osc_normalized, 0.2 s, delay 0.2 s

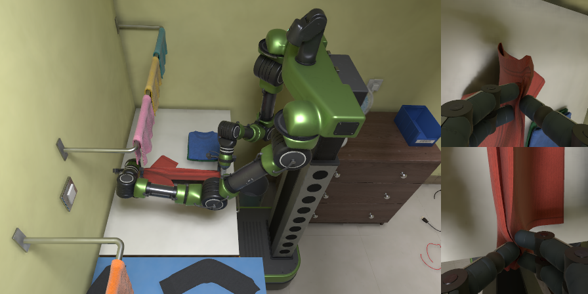R 279 0 944, 9 -14 -99, 0 -99 14, 0, tips 0 -4 145, 12 9 146, -12 9 147. L 659 2 944, 0 -57 -82, 0 -82 57, 0, tips 0 13 145, 12 -4 147, -12 -5 146. Base. Camera 355 887 2075, -5 -68 -73, -100 2 5

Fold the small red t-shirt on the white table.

[-0.003, 0.050, -0.033, 0.000, 0.000, 0.000, 1.00, 0.000, 0.000, 0.000, 0.000, 0.000, 0.000, 0.000, 0.000, 0.000, 0.002, 0.044, -0.031, 0.000, 0.000, 0.000, 0.99, 0.000, 0.000, 0.000, 0.000, 0.000, 0.000, 0.000, 0.000, 0.000, 0.000, 0.000, 0.000]
